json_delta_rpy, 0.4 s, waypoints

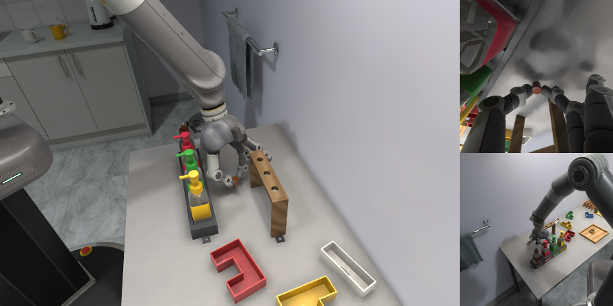R 397 477 46, 25 -1 -97, 4 100 0, 14, tips 0 -19 175, 30 106 172, 0 18 177, -30 107 170. Base. Camera 770 63 578, -53 57 -63, 77 63 -7

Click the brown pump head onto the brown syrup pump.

{"arm": {"position": {"x": -14.9, "y": -0.5, "z": 89.8}, "rotation": {"roll": -0.2, "pitch": 0.2, "yaw": -17.8}, "grip": 0.00, "thumb": {"thumb_x": 0.0, "thumb_y": 25.8, "thumb_z": -12.7}, "index": {"index_x": 0.0, "index_y": 2.4, "index_z": -2.0}, "middle": {"middle_x": 0.0, "middle_y": -41.4, "middle_z": -23.8}, "ring": {"ring_x": 0.0, "ring_y": -7.2, "ring_z": 3.8}}}
